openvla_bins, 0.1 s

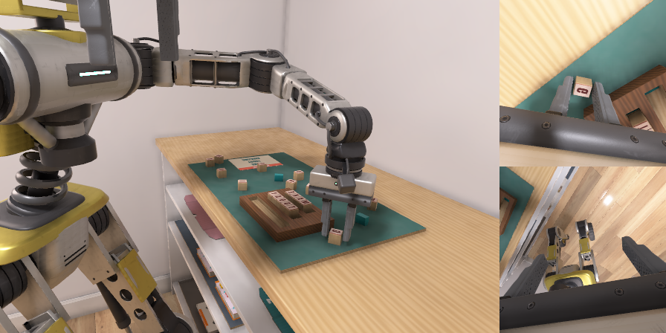R -110 -117 340, -2 94 33, -26 32 -91, 110. L 167 125 648, -2 94 33, -90 -16 40, 30. Base. Camera 365, 2 -94 -33

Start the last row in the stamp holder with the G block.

128 128 128 128 128 128 255 128 128 128 128 128 128 0 128 128 128
